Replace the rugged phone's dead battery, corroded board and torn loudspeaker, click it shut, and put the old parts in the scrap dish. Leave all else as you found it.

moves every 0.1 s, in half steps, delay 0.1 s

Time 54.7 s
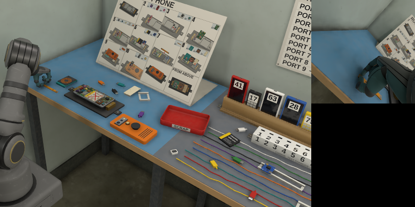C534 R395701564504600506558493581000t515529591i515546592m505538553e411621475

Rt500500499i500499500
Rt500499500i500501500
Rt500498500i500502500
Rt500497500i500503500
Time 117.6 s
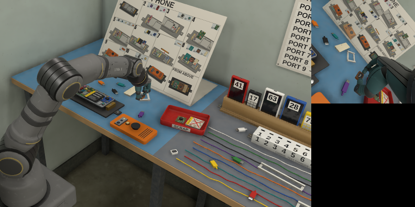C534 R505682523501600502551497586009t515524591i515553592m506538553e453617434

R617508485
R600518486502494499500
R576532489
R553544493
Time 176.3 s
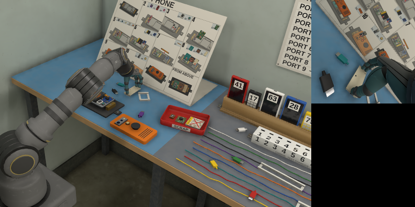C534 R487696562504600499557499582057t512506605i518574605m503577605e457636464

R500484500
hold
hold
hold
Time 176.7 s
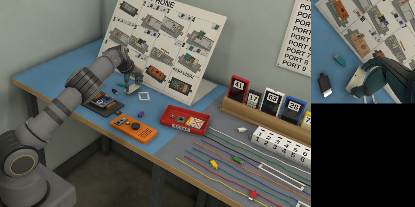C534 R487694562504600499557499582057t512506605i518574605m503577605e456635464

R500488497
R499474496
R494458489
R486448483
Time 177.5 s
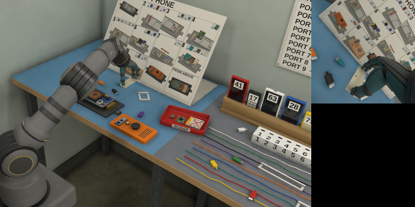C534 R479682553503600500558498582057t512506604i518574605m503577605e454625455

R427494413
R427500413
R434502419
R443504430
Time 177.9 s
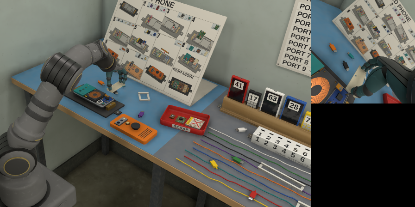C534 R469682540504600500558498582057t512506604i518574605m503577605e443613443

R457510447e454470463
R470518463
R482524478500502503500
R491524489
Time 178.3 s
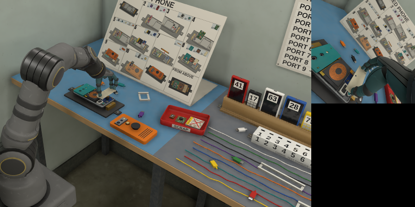C534 R462684533503600500558498581057t512506604i518574605m503577605e436609438

R497518497500500503500
hold
hold
hold
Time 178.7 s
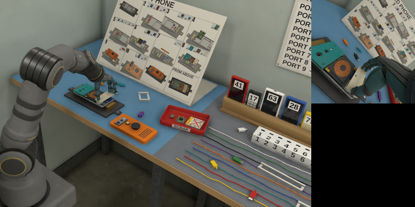C534 R462687532502600500558499581057t512506604i518574605m503577605e437609438

hold
R502502499
R500506497
R500508497
R500508500
R500510500
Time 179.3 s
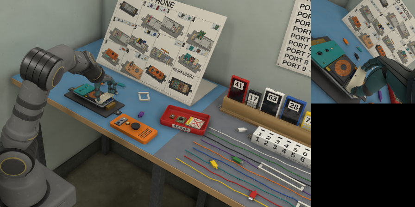C534 R462688532502600500558499581057t512506604i518574605m503577605e437609438

R500510500
hold
hold
hold
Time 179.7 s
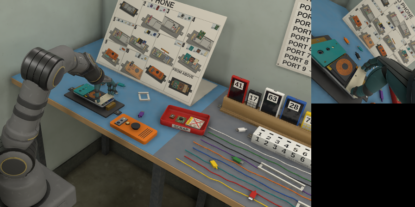C534 R462689532502600500558499582057t512506604i518574605m503577605e437609439

R503504500t502521498m500493500
R503508500t502516499i499489500m500494500
R502512499t501507500i500495500m500495500
R502514499t501501500i500499500m500496500
R502518499498502501500t501500500
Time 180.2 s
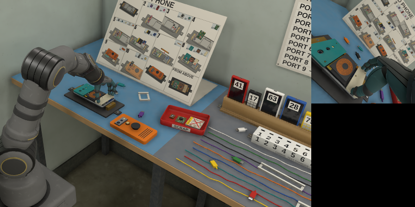C534 R462689532502600500558498582057t512505604i518574605m503577605e437610439

R502522499m500496500
Rt501503500i500499500m500498500
Rt501510500i500495500m500497500
R500514497t502517500i500491500m500495501
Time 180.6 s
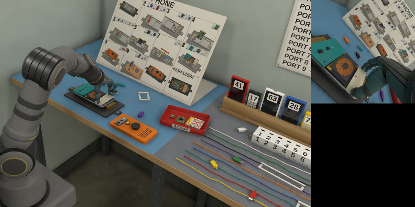C534 R462690532503600500558498581058t511504604i518573605m503576604e437610440

R500506497t502518499i500490500m500494501
R500502497t502516500i500491500
R502498499t502515499m500494500
Rt502516499i499490500
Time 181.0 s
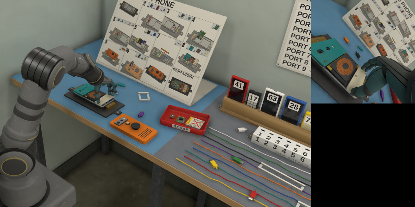C534 R462690532502600500559499581057t512506605i518574605m504577605e437610439

Rt502518499i499488500m500493500
Rt502519498
Rt502520498i499487499m500492500
Rt502523497i499485499m500491500
Rt502524497
Rt502521498i499487499m500492500
Rt501509500i500495500m500497500
Rt501496500i500504500m500503500
Rt501491500i500508500m500505500
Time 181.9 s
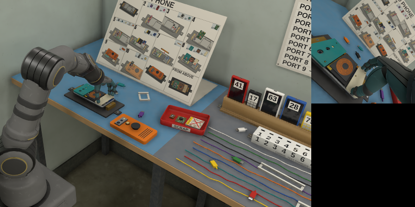C534 R462690532502600500559499581057t512506605i518574606m504577605e437609439

Rt501490500i500509500m500506500
Rt501490499i500507499m500503500
Rt500495499i500502499
Rt500500499i500499500
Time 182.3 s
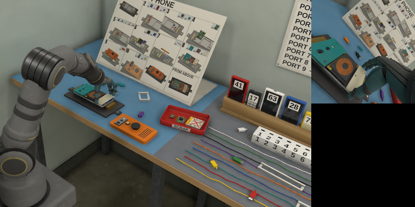C534 R462690532502600499559499581074t513495604i518583605m504582605e437610439

Rt500502500
hold
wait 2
R502492499
R502480499
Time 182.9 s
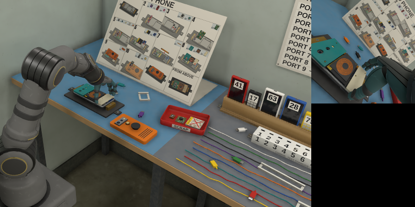C534 R462690532502600499559499581073t513497604i518582605m504582605e437610439

R505466496
R511456488
R522456477
R538466458e480490462
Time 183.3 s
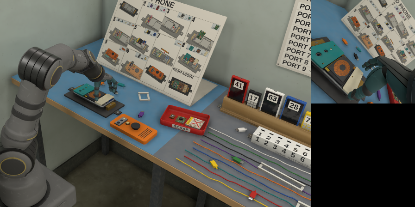C534 R463684531502600500559499581073t513497604i518582605m504582605e434608436

R556482439
R572492421500500503500
R582498410
R588498405e527508429
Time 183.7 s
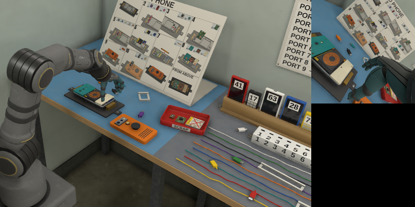C534 R472681520501600500558500581073t513497604i518582605m504582605e432607428

R588500405
R583504409
R569516423
R553532442
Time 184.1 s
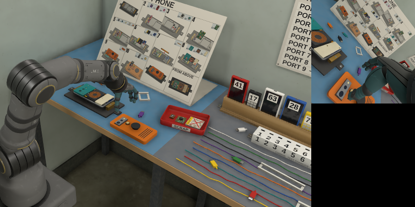C534 R487681505501600500558500581073t513497604i518582605m504582605e438610416

R534542462
R519544479
R508534491
hold
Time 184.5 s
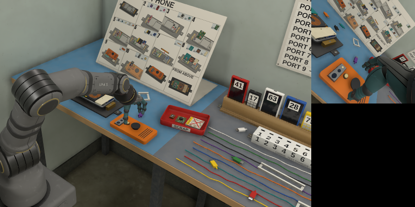C534 R492688498501600500558500581073t513497604i518582605m504582605e441611414

hold
hold
R501500502
hold
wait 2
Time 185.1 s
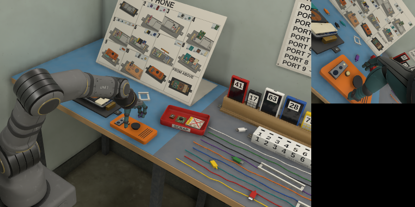C534 R492689498501600500559500581073t513497604i518582605m504582605e441611415

hold
hold
R501500502
hold
hold
R500500500
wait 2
Rt500498500i500502500m500502500
Rt500493499i500507499m500508500
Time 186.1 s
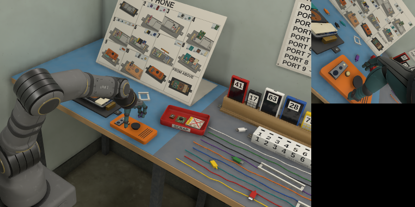C534 R492689498501600500559500581073t513496604i518582605m504582605e441611415

Ri500507499
hold
hold
hold
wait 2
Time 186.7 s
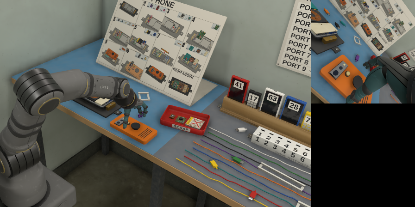C534 R492689498501600500559500581081t513490603i518588604m504590605e441611415

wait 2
R501502502
R500514500501500502500
R499528498
R499536498
R499536498
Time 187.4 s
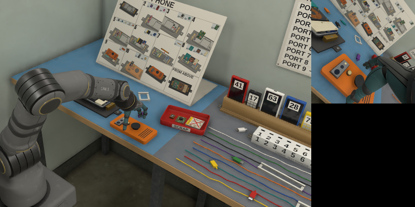C534 R492693498500600500559500581081t513490603i518588604m504590605e442611416

R500528500
R503520500
R501512502
hold
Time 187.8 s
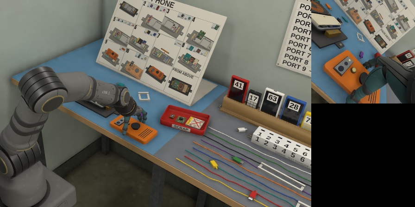C534 R492697498500600500559500581081t513490603i518588604m504590605e443611418

R500502500
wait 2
Rt500509501i500495501m500495500
hold
Rt500508501m500495500
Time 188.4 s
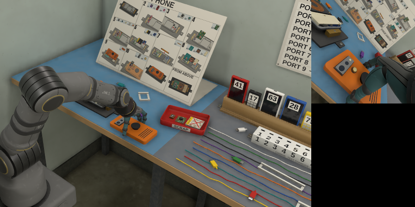C534 R492697498500600500559500581080t513493604i518585605m504587605e442611418

Rt500501501i500502499m500495500
Rm500495500
Rt500503501m499500500
Rt500511501i500499500m500499500
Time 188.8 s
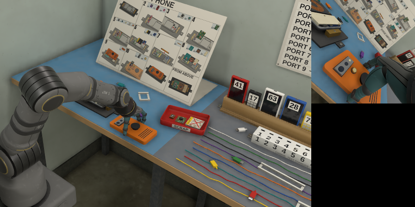C534 R492697498500600500559500581079t513492604i518585606m504583605e442611418

Rt500518502i500494501m500497500
Rt500521501i500491502m500494500
hold
Rt501519502
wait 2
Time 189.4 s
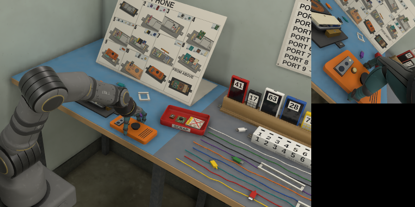C534 R492697498500600500559500581076t513495604i518584606m503583605e442611418

R500494500
R500484500
R502476499
R501470502
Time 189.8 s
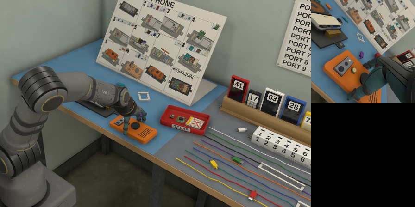C534 R492696498500600500559500581076t513495604i518584606m503583605e442611417

R498458504
R493446508
R482438519
R470438532
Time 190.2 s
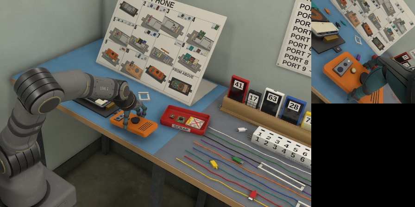C534 R491688499500600500559500581076t513495604i518584606m503583605e439610415

R450450553
R433466567
R420482583
R413492589500498503500
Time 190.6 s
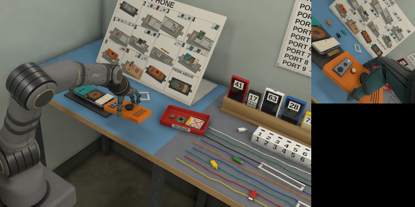C534 R482680508500600500559500581076t513495604i518584606m503583605e434608421

R409498594e466490572
R408498596e483496565
R409498594e505504557
R411498590502500499500e524512552
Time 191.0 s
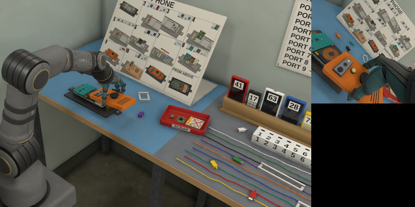C534 R467680524499600499558501581076t513495604i518584606m503583605e430607432

R419502581
R430506570
R449518552
R465530536
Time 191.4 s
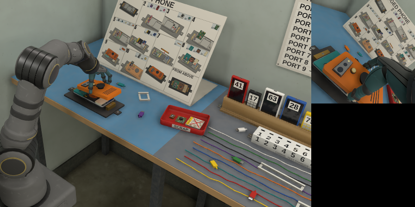C534 R454680537500600500558501581076t513495604i518584606m503583605e435609441

R481534521
R490532510
R497520503
hold
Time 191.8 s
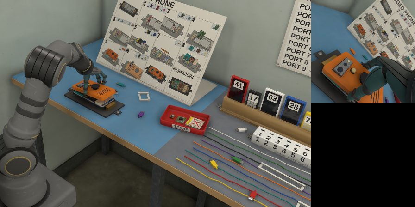C534 R450686541500600500558500581076t513495604i518584606m503583605e437611445

R502502499
hold
Ri499492502m501494501
hold
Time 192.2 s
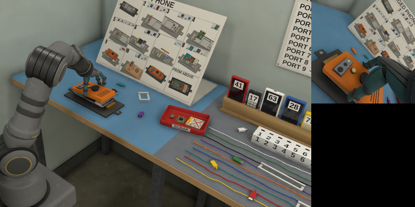C534 R450687541500600500558500581076t513495604i518584606m503583605e437611445

hold
R503498497507500505500
R503496497513500510500
R503496497
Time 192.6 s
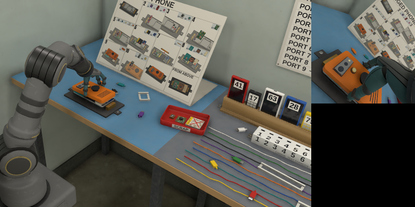C534 R450687541497600503558499581076t513496605i518584606m504584606e437611443

hold
hold
R502500499501500502500
hold
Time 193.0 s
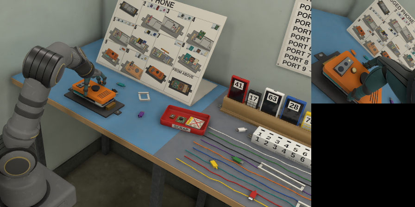C534 R450687541495600506558498581076t513496605i518584606m504584606e436610442

hold
hold
R499500498502502493500
R497502497504502489500
R496504495506500488500
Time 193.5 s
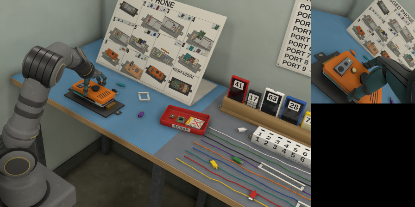C534 R450687540497600507559496581076t513496605i518584606m504584606e434610442

R499506496507500492500
R500506497
R502506499
R503504503
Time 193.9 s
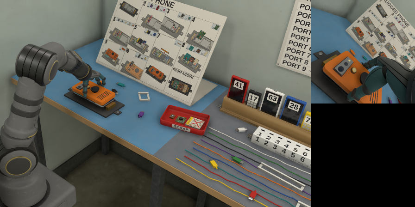C534 R450688540501599510558491581076t513496605i518584606m504584606e432609442

R504504505
R505502506497500503500
R504502505494500505500
R503502503492500506500
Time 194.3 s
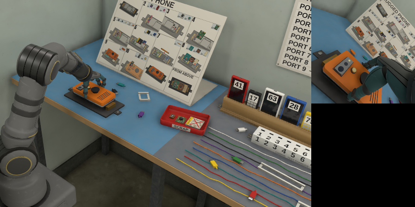C534 R450689541501600509559492581076t513495605i518584606m504583606e434610443

R503504503492500506500
R503504500
R502506499
hold
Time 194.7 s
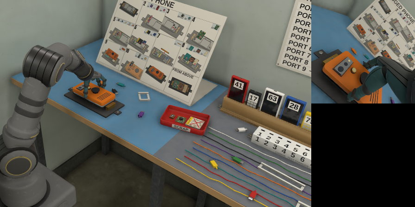C534 R450689541498600505559497581076t513495605i518584606m504583606e436611444

Rt500518501
R500502500
hold
hold
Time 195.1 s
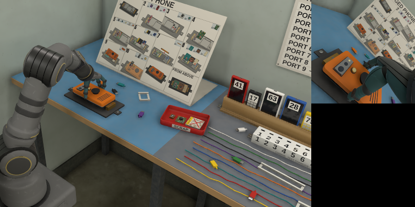C534 R450690541498600505559497581075t513496604i518584606m504584606e436611444

hold
R502502499t500522501i500488502m500492500
R502506499t501534499i499480502m500488499
R500510500t501537498i499478502m500487499
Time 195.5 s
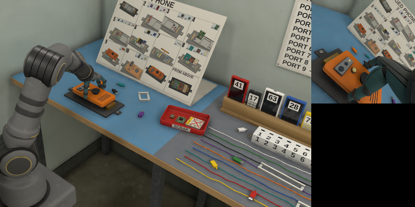C534 R450691541498600505559497581075t513496604i518583606m504583606e436611444

R500510500t501537498i499478502m500486500
R502512499
R502516499
R502518499
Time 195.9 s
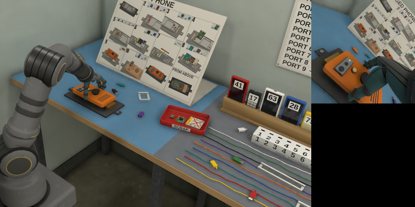C534 R450691541498600505559497581074t512496604i517583606m503583605e436611445

R502522499
R502522499497500500500t502539497m500487499
R502520499
R503510500
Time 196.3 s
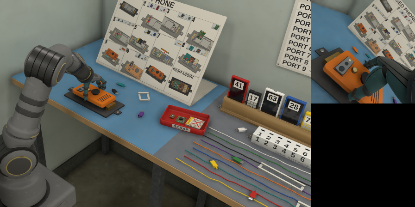C534 R450692541498600505559497581074t512497604i517584606m503583605e437611445

R503502500
R503496500
R503494500
R503494500
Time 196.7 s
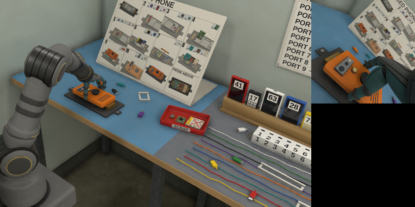C534 R450691541498600504559498581074t512497604i517584606m503584605e436611445

R503494500
hold
hold
R502498499
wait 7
Rt502536498i499479502m500487500
Rt501518501i500490502m500494500
Rt500499500i500501500m500501500
hold
Rt500499500i500501500m500501500
